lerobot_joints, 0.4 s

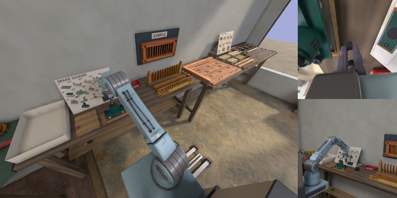R joints -10 54 -4 69 -14 67 -116, 696 91 77, 0 0 -100, 97 23 0, 11. Torso joints 523. Base. Camera 10 141 682, 61 -38 -70, -53 -85 0
{"j1.pos": -10.4, "j2.pos": 53.5, "j3.pos": -4.4, "j4.pos": 69.4, "j5.pos": -14.3, "j6.pos": 67.0, "j7.pos": -115.9, "grip.pos": 15, "t1.pos": 522.9, "forward.pos": 0.0, "left.pos": 0.0, "turn_left.pos": 0.0}

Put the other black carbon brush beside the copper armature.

{"j1.pos": -18.4, "j2.pos": 46.1, "j3.pos": -15.4, "j4.pos": 75.5, "j5.pos": -9.8, "j6.pos": 70.4, "j7.pos": -91.3, "grip.pos": 10, "t1.pos": 522.6, "forward.pos": 0.0, "left.pos": 0.0, "turn_left.pos": 0.0}
